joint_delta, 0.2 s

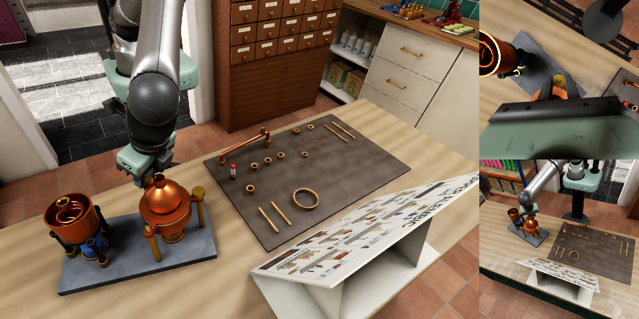R joints -10 56 -37 66 16 78 125, 625 -145 161, -28 -18 -94, -55 83 1, 24. Torso joints 583. Base. Camera 1053 -181 588, -61 39 -69, 51 86 4

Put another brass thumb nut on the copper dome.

R501502501500502498501476 B500500500
